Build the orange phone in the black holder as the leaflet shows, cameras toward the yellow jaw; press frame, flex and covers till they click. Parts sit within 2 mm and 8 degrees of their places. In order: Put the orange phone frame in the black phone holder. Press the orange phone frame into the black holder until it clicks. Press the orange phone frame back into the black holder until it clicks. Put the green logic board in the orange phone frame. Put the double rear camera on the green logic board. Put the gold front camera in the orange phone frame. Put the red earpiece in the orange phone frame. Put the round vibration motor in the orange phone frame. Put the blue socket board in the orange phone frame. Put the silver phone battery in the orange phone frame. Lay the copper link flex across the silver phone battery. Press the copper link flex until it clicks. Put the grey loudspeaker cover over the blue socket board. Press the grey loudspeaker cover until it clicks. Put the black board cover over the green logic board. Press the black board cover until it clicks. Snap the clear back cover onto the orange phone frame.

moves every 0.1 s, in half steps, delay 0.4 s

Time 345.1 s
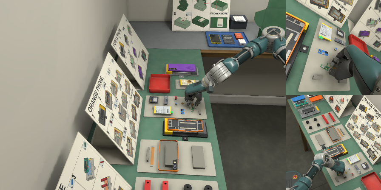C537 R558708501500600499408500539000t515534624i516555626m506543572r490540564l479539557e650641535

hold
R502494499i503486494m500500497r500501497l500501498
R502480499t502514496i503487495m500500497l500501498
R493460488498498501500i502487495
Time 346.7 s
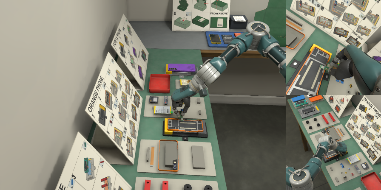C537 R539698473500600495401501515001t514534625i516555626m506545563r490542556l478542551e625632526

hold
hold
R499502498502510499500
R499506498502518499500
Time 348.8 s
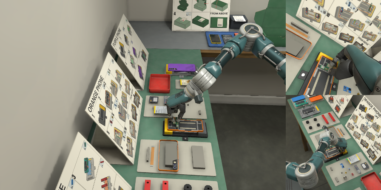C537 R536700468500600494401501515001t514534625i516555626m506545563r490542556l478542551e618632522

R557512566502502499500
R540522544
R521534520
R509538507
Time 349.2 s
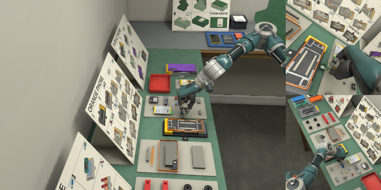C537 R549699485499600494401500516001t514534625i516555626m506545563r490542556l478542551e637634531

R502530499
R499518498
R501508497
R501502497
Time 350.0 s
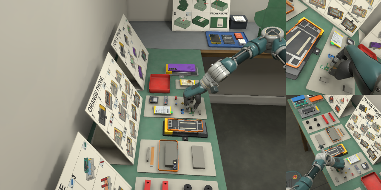C537 R556708493500600495401501516001t514534625i516555626m506545563r490542556l478542551e649642535

Rt501497500i499508500m500497506r500498508l501497505
Rt501494500i498510500m500499506l500498505
Rt500492500i498511500r500499504
Rt500495500i499506500m500500502r500500502l500500502
Rm500500502r500500502
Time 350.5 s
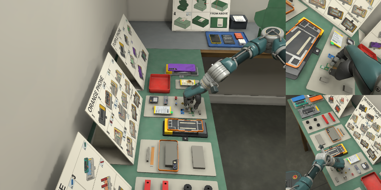C537 R556708493500600494401501517001t514534624i517556625m506545565r490542558l479541553e649642535

Rm500500502l501500502
R502494499i500499500m500500502r500500502
R501486497m500500502l500500502
R501474497t500501500m500500502l500500501
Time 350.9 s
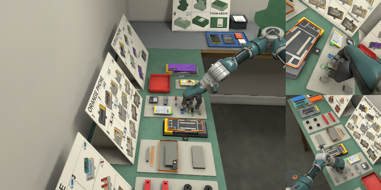C537 R556708493500600494401501517013t515527624i515566625m506543570r490540564l478539557e649642535

R501464497m500500502
R497462488m500501502e498480497
R490466467502498499500
R480476438503494501500
R470488413504492500500
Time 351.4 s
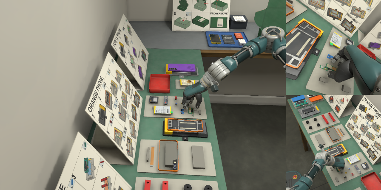C537 R556706493500600494401501517012t515527624i515566625m506543573r490540566l478539559e650641535

R464496400505492501500e409474472
R463498399505492501500e404472464
R472504412504492500500e420480466
R480510435503494501500e439492471
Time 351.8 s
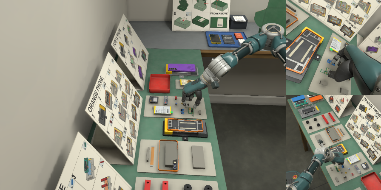C537 R554699488500600495401501515012t515528624i515566625m507544574r490540566l478539559e645637534

R488512460
hold
hold
hold
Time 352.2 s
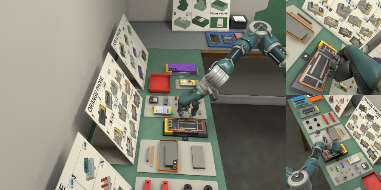C537 R547699469500600499400500509012t515528624i515566625m507544575r490540566l478539559e627631527

R501500497
hold
hold
R501506497
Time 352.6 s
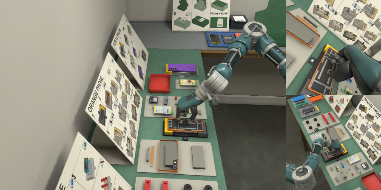C537 R546701464500600499400500508012t515528624i515566625m507544575r490540566l478539559e622631525

R501512497
R501518497
R501518497
R502520496
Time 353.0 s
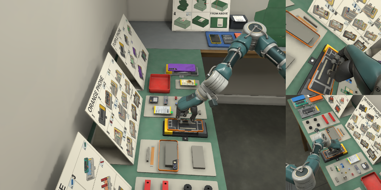C537 R546701464500600499400500508012t515528624i515566625m507544575r490540566l478539559e622631525

R503524498
R502530499501498497500
R502536499t501502500i501498500m500500499
Rt501507499i501494499m500500497r500500498l501500498
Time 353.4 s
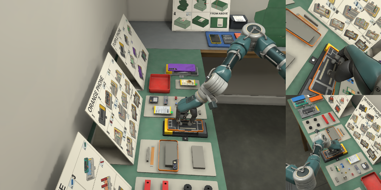C537 R546703464499600499400499508012t515528624i515566625m507544575r490540566l478539559e622633525

Rt502512498i502490498r500500497
Rm500500497l501500497
Rm500500497r500500497
Rt502509498i500498499m500500497r500500497l501500498
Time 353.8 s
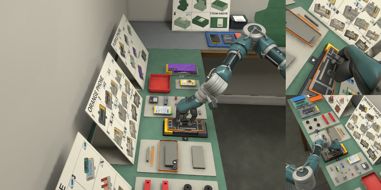C537 R545704464499600499400499507012t515527624i515565625m507544574r490540566l478539559e621633525

R497528502t502497501i498510502m500499503r500500502l500500502
R497514502t502496502r500501503l500500502
R497500502t503495502
R501486502t503496502i499508502m499501502r500500502l500500502e510488501
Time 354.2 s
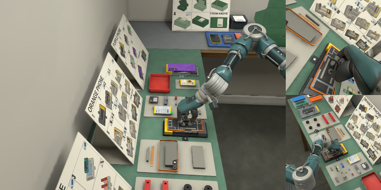C537 R546704463500600499400500507004t513531623i517556623m507544570r490540563l479539556e621633525

R507476512i499506502
R517470529501502502500t500500501
R529476562501504502500t499502499i500499500
R538488592
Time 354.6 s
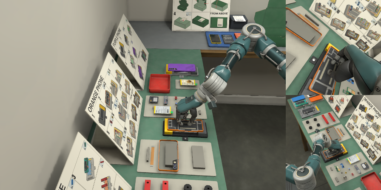C537 R545703464501600499400501507010t515528624i516563624m507543574r490541565l479539558e621633525

R542496607498504501500e609526540
R544500606498504501500e606528530
R538506592500504500500
R528520567
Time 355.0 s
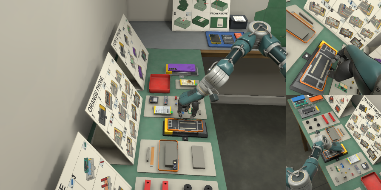C537 R549699473500600500400500509013t516527625i515567626m506544574r490540566l479539559e628632528

R516522539502502499500
R509514516
hold
R501500497
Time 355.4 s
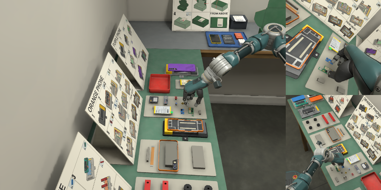C537 R556699493499600499401500511012t515528624i515566626m506544574r490540566l479539559e649637535

hold
R500502496
R497512483
R492524470501498502500
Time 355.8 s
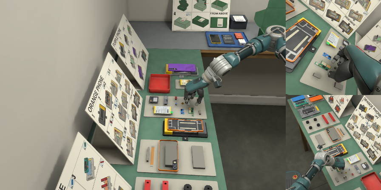C537 R558702497500600499401500512012t515528624i515566626m506544574r490540566l479539559e654640536

R492530475
R497528488
R501516497
hold
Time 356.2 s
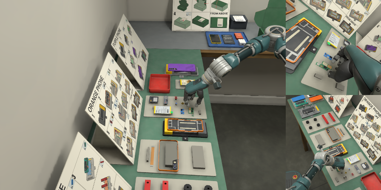C537 R557704495500600499401500512012t515528624i515566626m506544574r490540566l479539559e653640535

hold
hold
R501500497
hold
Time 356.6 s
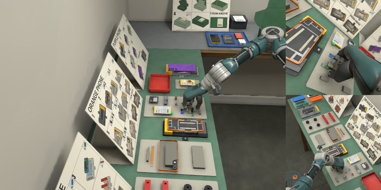C537 R556708493499600500401499511012t515528624i515566626m506544574r490540566l479539559e649641535

hold
R502502499
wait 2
Rt500502500i500497500
Rt500504500i500495500
hold
Rt499504500i500493499
Rt500503500i501493499
Rt500503500i501493499
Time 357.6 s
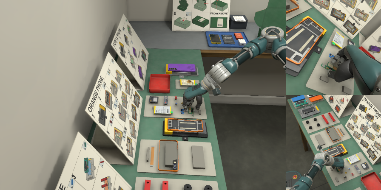C537 R556708493499600500401499511011t515528624i515565626m506544574r490540566l479539559e649641535

Rt500504500i501494500
Rt500504500
Rt500504500i501495500
Rt500504500i501494499
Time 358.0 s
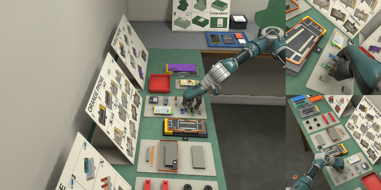C537 R556708493499600500401499511005t515532624i516561626m506544574r490540566l479539559e649641535

R502504496t500503500
Rt500505498i501493497m500500499r500500499
Rt501510496i502488495m501500497r500500497l500500498
Rt501515494i502484493l501500497
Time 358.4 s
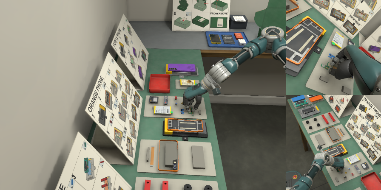C537 R556708493499600500401499511000t515536625i516557626m506544574r490540566l479539559e649641535

Rm500500497r500500497
Rm500500497r500500497l501501497
Rm500500497r500500497
Rm500500497r500500497l500500498
Ri503484494m500500497r500500497l500500498
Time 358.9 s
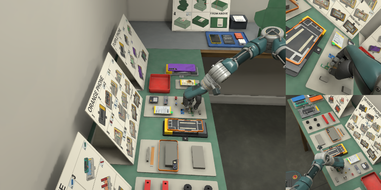C537 R556708493499600500401499511000t515535624i516556626m506544572r490540564l479539558e649641535

hold
R501496497t502514495m500500497r500501497l500501498
R501482497
R492460486t501513496i502486495m500500497l500501498e496482498
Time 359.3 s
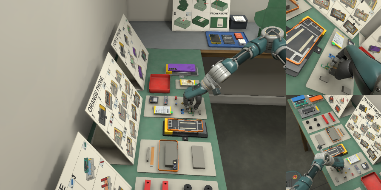C537 R556708493499600500401499511000t515535624i516556626m506544568r490540560l479540555e649641535

R476442468498498501500r499501499e476464491
R455448443m500501498l500501499
R436472419496496500500r500501499
R426494406
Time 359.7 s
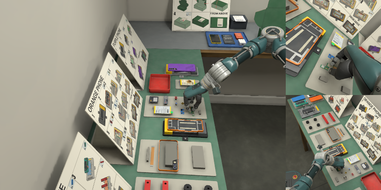C537 R556706493499600499401499511000t515535624i517556626m506544565r490541557l479541552e649641535

R425500405496496500500e394482458
R438504418496498500500t502513496r499502499e411488460
R454514439496498500500e434498467
R474518464
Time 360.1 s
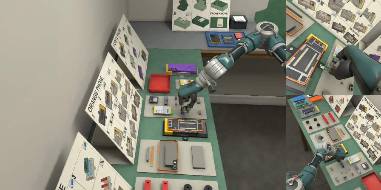C537 R546698481499600497400499509001t514535625i516555626m506545563r490542556l478542551e638634532

R490510483
R499500494499500503500
hold
R502500499
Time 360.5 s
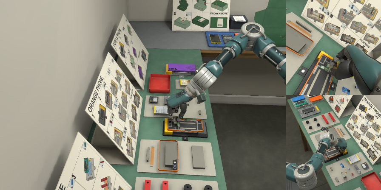C537 R535700466500600495400500507001t514535625i516555626m506545563r490543556l478542551e620631523

R502500499500502500500
R500504500497512499500
R500508500495522499500
R500508500495518499500
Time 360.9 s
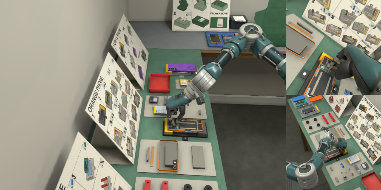C537 R534701465499600494400500507001t514535625i516555626m506545563r489543556l478542551e618632522

hold
R502500499500502500500
R501498497
hold
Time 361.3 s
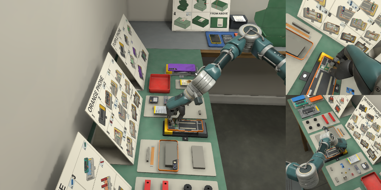C537 R534702465499600491401501517001t514535625i516555626m506545563r489543556l478542551e617633522

hold
R502500499498500501500
hold
R502500499498500501500
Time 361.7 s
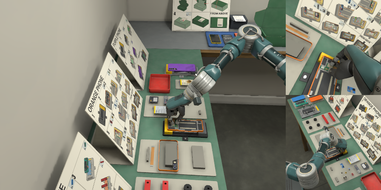C537 R534703465499600491402501518001t514534625i516555626m506545563r489543556l478542551e617633522

hold
hold
R501498497498500501500
R501498497497502499500
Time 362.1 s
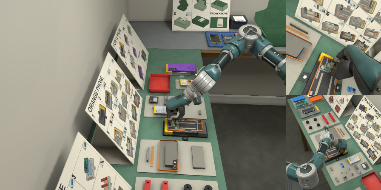C537 R534703465499599490402501519001t514534625i516555626m506545563r489543556l478542551e617633522

hold
hold
R501500497i502488496
Rt502510497i501492497m500500502r500499502l500499501
Rt502503499i500500499m500500504r501498506l501499503
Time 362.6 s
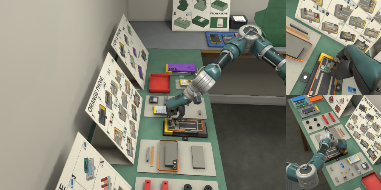C537 R534702465499599488402501519001t514534625i516555626m506545563r489543556l478542551e617634523

Rt502499500i499505500m500497508r500499506l501497506
Ri499506500m500498508r500498508l501498507
Rt501499500m500499506
Rm500501503
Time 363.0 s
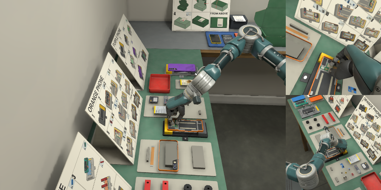C537 R534703465499599488402501519001t514534625i517555626m506545564r490543557l478541551e617634523

Rm500500502l500500501
R501498497r500500501
R501492497i500499500
R502484499
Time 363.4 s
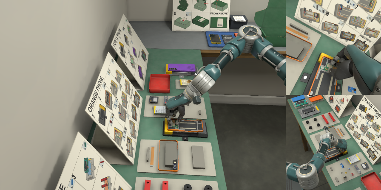C537 R534703465499599488402501519003t515533625i516561626m506543573r490540565l479539559e617634523

R504480507
R505484513
R504490511
hold
R501498497
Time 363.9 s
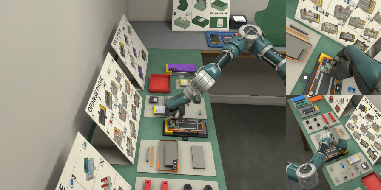C537 R534701465499599488402501519003t515533624i516561626m507543574r490540566l478539559e617633523

hold
hold
R510498517t500495500i499505500
R520498542503498501500t500493500i499507500e540500521
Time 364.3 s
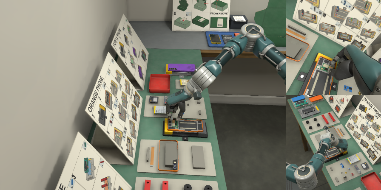C537 R534699468499599488402501519003t515533624i516560626m507543574r490540566l478539559e620633524

R534498573504494500500t500494500e565504531
R542498591507492500500i500503500e582512537
R549498606507494500500e594520537
R552498611507494500500e598524533
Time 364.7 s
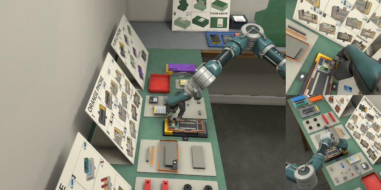C537 R535699468499599489402501519004t515533625i516561626m507543574r490540566l478539559e620633524

R553500613506492499500e600528527
R552500611506492499500e593530520
R548500604506492499500e582526512
R543500593506494499500
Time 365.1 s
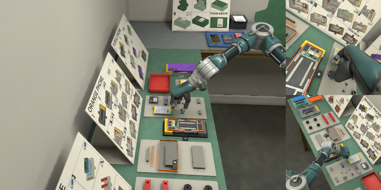C537 R542699486499600493401500515013t515527624i515566626m507543574r490540566l478539559e636635531

R534504570506496499500
R524510549504496500500
R511508523
hold
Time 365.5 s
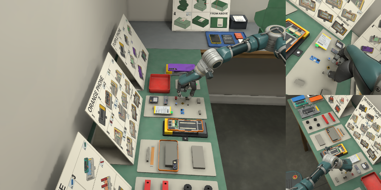C537 R552699509499600497401499510013t515527624i515566626m507543574r490540566l478539559e654640536

hold
hold
hold
R497510483
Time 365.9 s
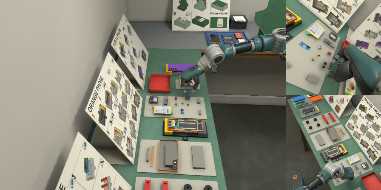C537 R556700521499600499400499507013t515527624i515566626m507543574r490540566l478539559e662644536

R492522470
R493526472
R497520488
R502512496
